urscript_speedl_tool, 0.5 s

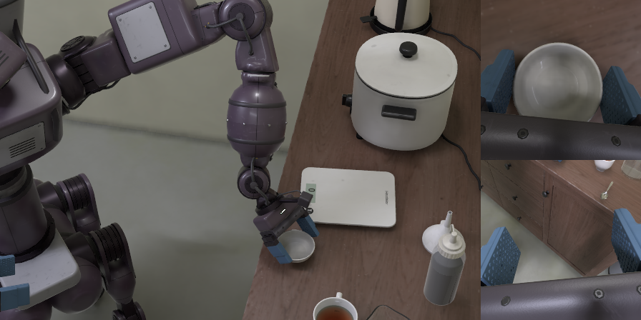R -433 1155 833, 87 29 40, 48 -30 -82, 94. L 85 1386 1080, 53 70 -47, -66 0 -75, 84. Camera 1422, -2 72 70, 100 3 0

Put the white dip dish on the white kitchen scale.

speedl(in_tool([0.000, 0.000, 0.000, 0.00, 0.00, 0.00]), a=5) # right
rq_move(0) # right
speedl(in_tool([0.078, -0.138, -0.068, 0.18, -0.02, -0.16]), a=5) # left
rq_move(53) # left
